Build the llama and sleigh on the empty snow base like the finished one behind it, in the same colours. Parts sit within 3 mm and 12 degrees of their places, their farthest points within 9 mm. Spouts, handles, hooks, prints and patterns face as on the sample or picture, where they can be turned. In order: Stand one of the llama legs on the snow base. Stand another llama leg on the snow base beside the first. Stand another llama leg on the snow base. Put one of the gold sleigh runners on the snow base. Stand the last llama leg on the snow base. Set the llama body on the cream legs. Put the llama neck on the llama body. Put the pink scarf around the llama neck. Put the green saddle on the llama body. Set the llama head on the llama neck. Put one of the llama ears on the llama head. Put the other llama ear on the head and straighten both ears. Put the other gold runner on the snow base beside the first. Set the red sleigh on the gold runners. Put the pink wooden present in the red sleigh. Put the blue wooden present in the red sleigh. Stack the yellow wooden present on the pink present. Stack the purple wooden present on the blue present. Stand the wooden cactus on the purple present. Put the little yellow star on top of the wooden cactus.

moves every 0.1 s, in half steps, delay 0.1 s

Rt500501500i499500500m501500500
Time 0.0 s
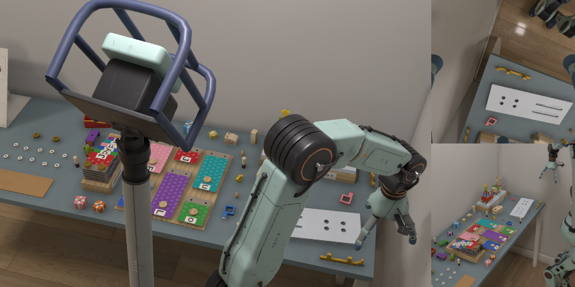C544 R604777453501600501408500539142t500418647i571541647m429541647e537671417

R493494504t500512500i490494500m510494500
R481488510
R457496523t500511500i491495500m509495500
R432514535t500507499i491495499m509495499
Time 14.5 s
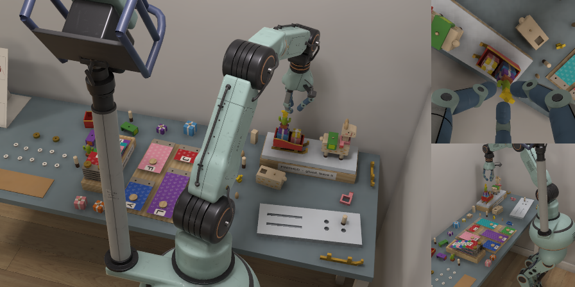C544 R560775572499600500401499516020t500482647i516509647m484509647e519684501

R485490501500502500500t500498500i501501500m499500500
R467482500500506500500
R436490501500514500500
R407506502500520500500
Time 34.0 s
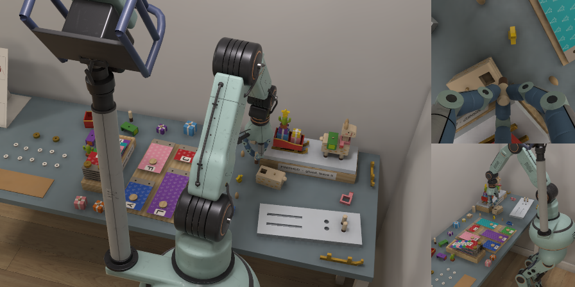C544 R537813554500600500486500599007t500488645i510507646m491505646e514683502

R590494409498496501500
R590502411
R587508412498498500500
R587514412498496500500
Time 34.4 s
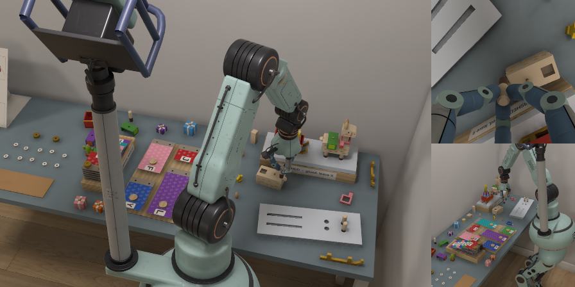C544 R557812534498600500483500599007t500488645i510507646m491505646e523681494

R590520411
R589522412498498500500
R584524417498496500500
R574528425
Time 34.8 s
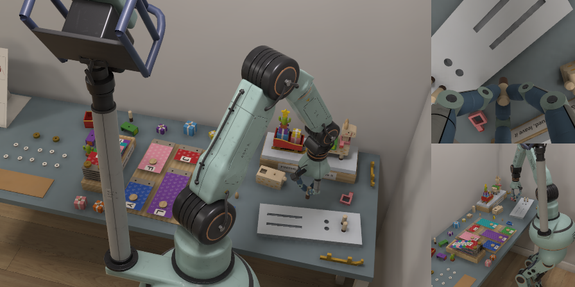C544 R574816517498600499481500598007t500488645i510507646m491505646e532683490

R554532447
R529536472500498498500
R511528490
R503512497
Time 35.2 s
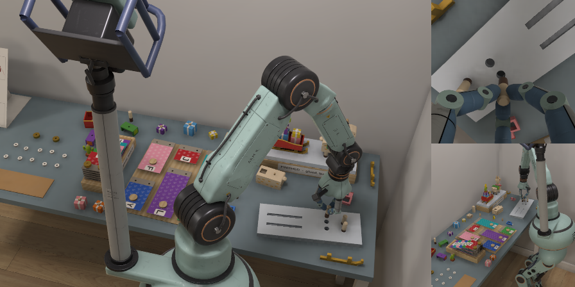C544 R586822506498600499479500598007t500488645i510507646m491505646e542688487

hold
hold
Ri470480472m532483472
R498502500
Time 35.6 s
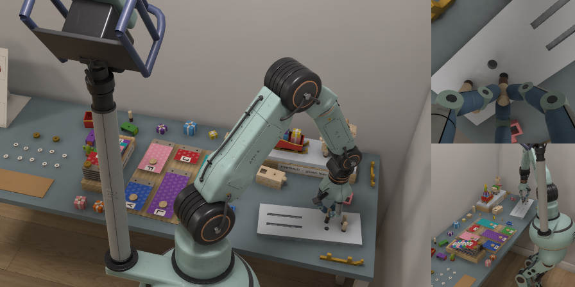C544 R587824505499600499479500598007t500488645i510507646m491505646e543689488

R498506500
R498508500
R498510500
R498510500
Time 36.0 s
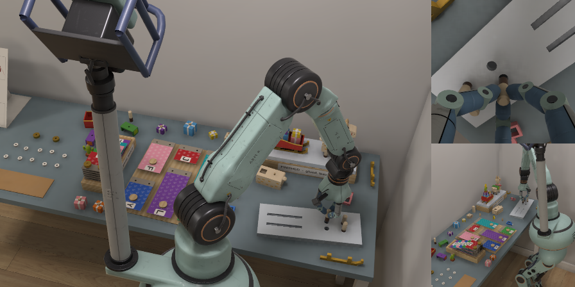C544 R586826505499600499479501598007t500488645i510506646m491505646e544690488

R500508500
R500508500
R500508500
R500508500
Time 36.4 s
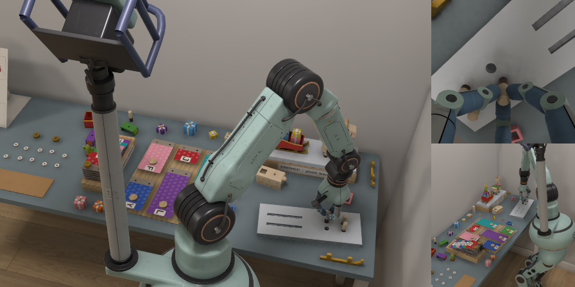C544 R586827505499600499479501598007t500488645i510506646m491505646e545691489

R500510500
R500510500
R500508500
R498510500
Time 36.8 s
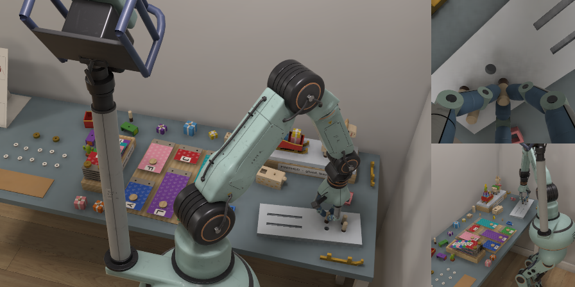C544 R586828505499600499479500598007t500488645i510506645m491505646e545692489

R498514500
R500518500
R500518500500500500500
R498516500
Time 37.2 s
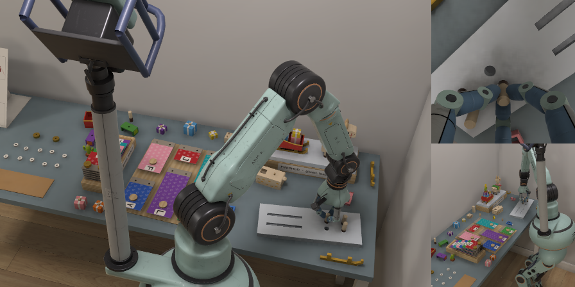C544 R586830505499600499479500598006t500488645i511506645m491505645e546693490

R498522500
R502500500500500500500i469482473m531482472
R500498500
hold
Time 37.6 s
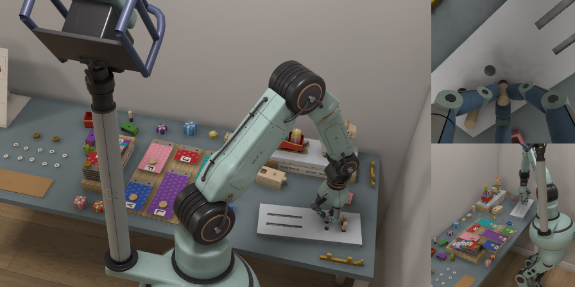C544 R587830505499600500479500598006t500488645i511506645m492505645e546693490

hold
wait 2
Rt500524485i470482475m529483475
R499500498t500512494i484491490m516491490
Rt500499500i500500501m501500500
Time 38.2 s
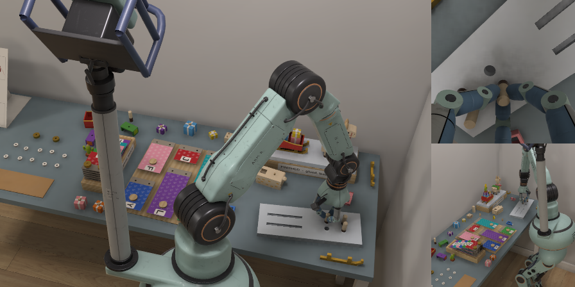C544 R586830505499600500479500598007t500488645i511506645m492504645e546693489

Rt500498500i502501500m498501500
Rt500497500i503501500m498502500
Ri502501499
hold
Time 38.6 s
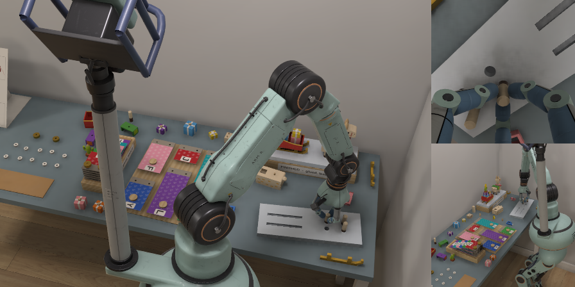C544 R586830505499600500479500598014t500484646i514508645m489507646e546693489

Rt500500499m500500499
hold
Ri499500500
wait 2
R500482500i501500500
R501460502500502500500i501500500
R513440513500516500500
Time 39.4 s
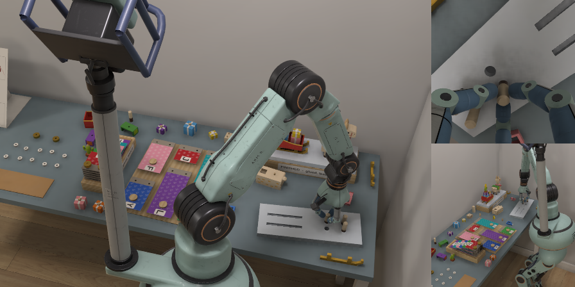C544 R586829505499600500479500598014t500484645i513508645m489507645e545692489

R528428527498534500500t500498501i501501501m496502501
R549436545498554500500i502501501m495502501
R562454558500570500500t500497501
R569460564500578500500t500498501i502501501m497502501
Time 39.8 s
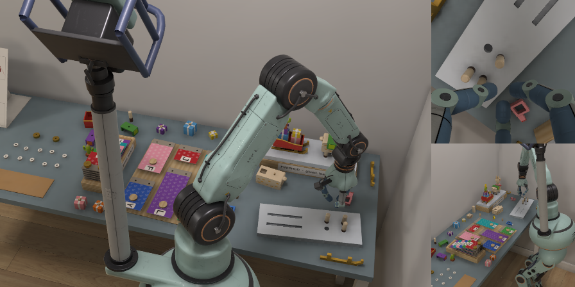C544 R592815511500600499504501600017t500483645i515509646m486508645e541687487

R571462564500582500500t500498501
R569466564499580498500
R569468564499578498500
R569470564500580498500
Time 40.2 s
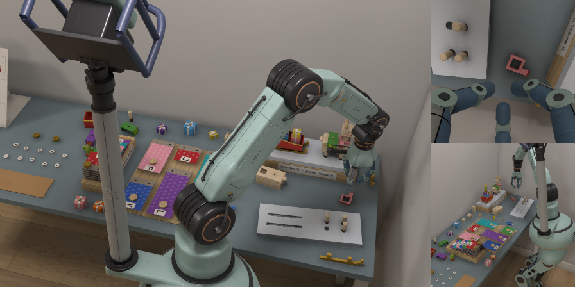C544 R609805527499600499565501576022t500481646i516509647m484510646e548696493

R569474564500580498500
R569488564500578498500
R567508563500578498500
R564546559501574496500
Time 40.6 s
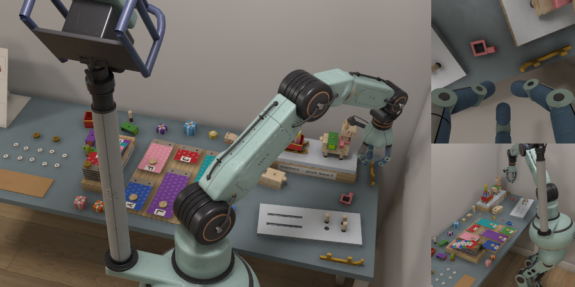C544 R622801539499600499594501533022t500481646i517509647m484510646e554706497

R556580550501562496500
R539598536502544499500
R523596522502526499500
R512576511500512498500
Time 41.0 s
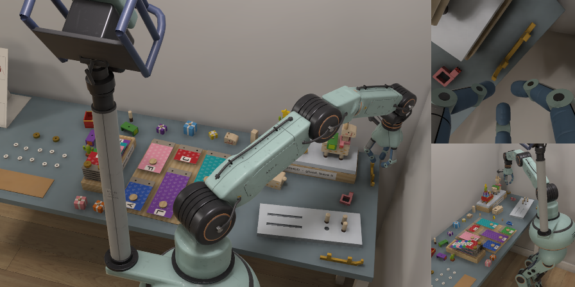C544 R634818551499600500599501485022t500481646i517509647m484510646e565736504

R505550503500504498500
R502526500
hold
hold
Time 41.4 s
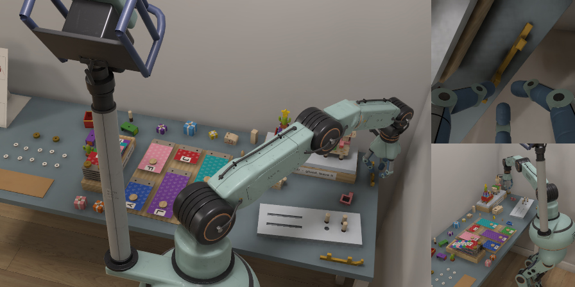C544 R635828552499600500598500481022t500481646i517509647m484510646e566741505

hold
Rt500496500i497498500m503498500
hold
Rt500497500
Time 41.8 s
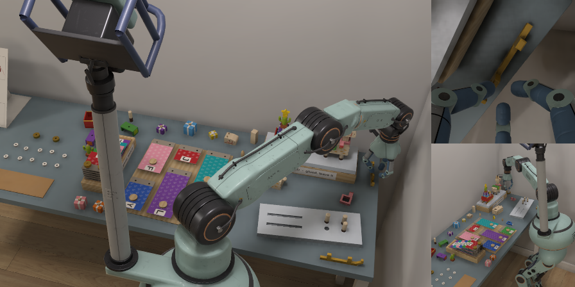C544 R635828552500600500598500481022t500480646i516509647m484510646e566740505

hold
hold
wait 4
R496512501500502498500
R492524500500504498500
